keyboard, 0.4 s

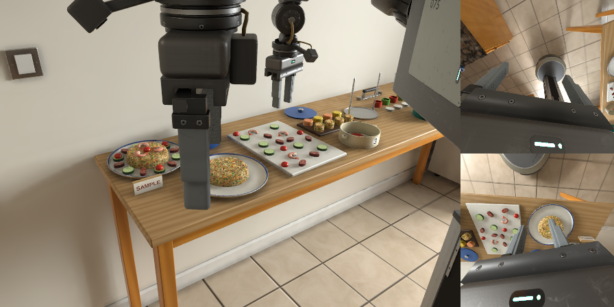R 141 319 918, 1 100 -1, -64 0 -77, 46. L -23 163 301, 0 100 0, 5 0 100, 110. Camera 604, 0 46 89, 100 -1 0

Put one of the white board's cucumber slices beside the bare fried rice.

R> d1 f60 w67 e14
